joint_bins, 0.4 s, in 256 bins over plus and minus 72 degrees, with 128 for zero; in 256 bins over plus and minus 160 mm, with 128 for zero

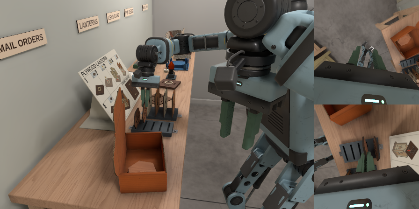R joints 90 43 -76 101 -98 82 -19, 503 -176 125, 10 22 -97, 96 -27 4, 4. L joints 109 68 -66 114 -76 115 -101, 379 362 317, 0 1 -100, 50 -87 -1, 36. Torso joints 486. Base. Camera 563 674 549, -12 -89 -45, -99 14 -1

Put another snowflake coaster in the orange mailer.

131 128 133 134 132 120 97 0 128 128 128 128 128 128 128 83 128 128 128 128
